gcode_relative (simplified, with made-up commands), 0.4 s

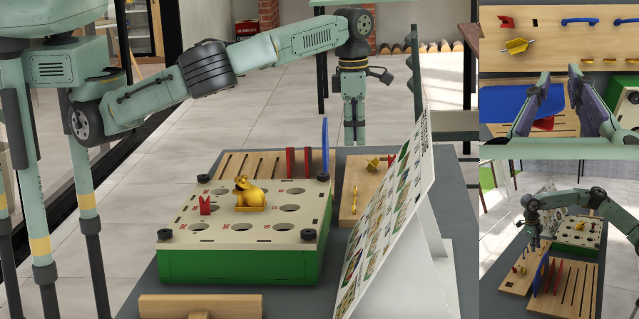R 782 78 132, 0 0 -100, 1 -100 0, 27. Base. Camera 876 -1640 611, -20 94 -29, 98 18 -7

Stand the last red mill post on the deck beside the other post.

G91 G1 X55.2 Y72.0 Z-17.3
